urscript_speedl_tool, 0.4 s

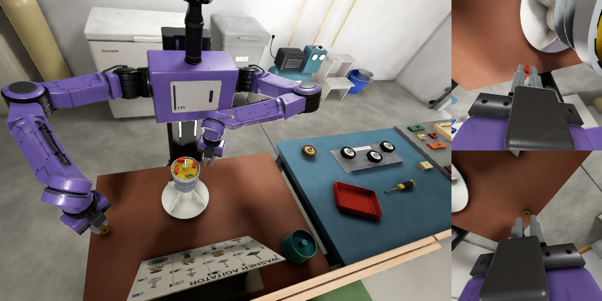R -279 648 222, 0 100 0, -49 0 -87, 17. L 30 668 506, 0 100 0, -98 0 21, 14. Base. Camera 829, 11 75 65, 99 -15 0

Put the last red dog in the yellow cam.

speedl(in_tool([0.000, 0.000, 0.000, 0.00, 0.00, 0.00]), a=5) # right
rq_move(209) # right
speedl(in_tool([0.039, 0.008, -0.155, -0.01, 0.01, 0.72]), a=5) # left
rq_move(223) # left
set_base([0.000, 0.000, 0.000])
